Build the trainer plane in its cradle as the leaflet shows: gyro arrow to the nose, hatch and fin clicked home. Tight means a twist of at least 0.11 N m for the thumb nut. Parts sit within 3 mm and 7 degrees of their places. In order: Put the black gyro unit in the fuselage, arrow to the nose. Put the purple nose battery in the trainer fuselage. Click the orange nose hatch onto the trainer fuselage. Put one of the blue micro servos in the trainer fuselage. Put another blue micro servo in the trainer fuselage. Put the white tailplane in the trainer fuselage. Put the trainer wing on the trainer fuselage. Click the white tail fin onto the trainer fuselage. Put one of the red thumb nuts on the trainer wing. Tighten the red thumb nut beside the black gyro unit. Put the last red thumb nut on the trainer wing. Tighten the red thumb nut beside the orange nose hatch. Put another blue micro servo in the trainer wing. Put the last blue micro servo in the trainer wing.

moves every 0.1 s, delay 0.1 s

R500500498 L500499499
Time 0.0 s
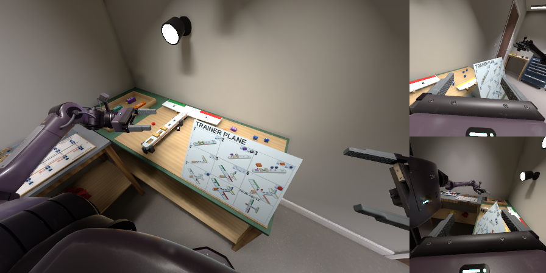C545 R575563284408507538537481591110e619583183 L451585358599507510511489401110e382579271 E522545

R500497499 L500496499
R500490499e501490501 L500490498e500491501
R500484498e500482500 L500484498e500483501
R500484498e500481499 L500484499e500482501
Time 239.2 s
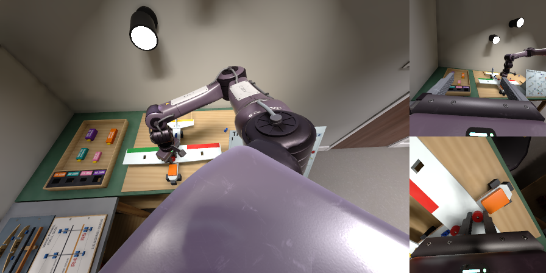C555 R462662326500600499452500413024e527570352 L364583214514507599598489486110e432575126 E447555

hold
hold
R501500500
R501496500
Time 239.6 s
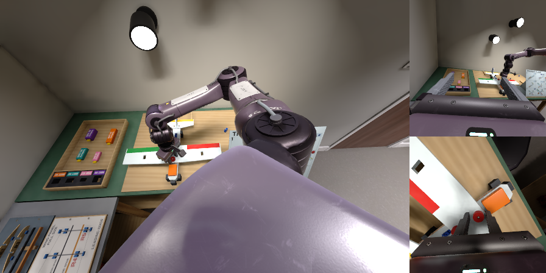C555 R462662326500600500451500413037e527570351 L364583214514507599598489486110e432575126 E447555

R501490499e496490502
R502487502501497501500e501485504
R505487507501493502500e508488503
R512487515501489502500e518489503
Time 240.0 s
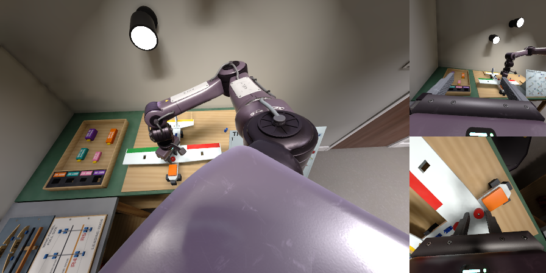C555 R463657327499600501455500410037e529565353 L364583214514507599598489486110e432575126 E447555

R518486524501485503500
R523487529501483503500
R525489530500482503500
R527491530500482503500
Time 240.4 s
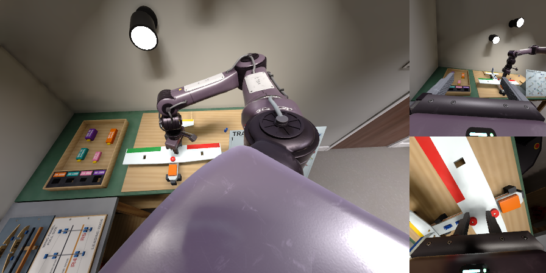C555 R471652339495600501479500402037e544560352 L364583214514507599598489486110e432575125 E447555

R529493531501482503500
R531495531501482503500
R533497530500482502500
R535500530500482502500
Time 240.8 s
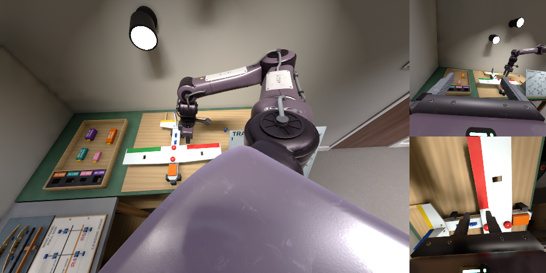C555 R482649351491600500503500400037e557557349 L364583214514507599598489486110e432575126 E447555

R536502530500481501500
R539504529500481500500
R540506528500481500500
R542508528500482499500
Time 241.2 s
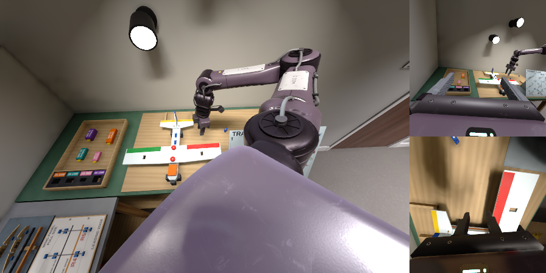C555 R501651365490599496534500406037e571553343 L363583214514507599598489486110e431575125 E447555

R544510528501482498500
R545513526502482498500
R545516525502482497500
R545519524503482497500
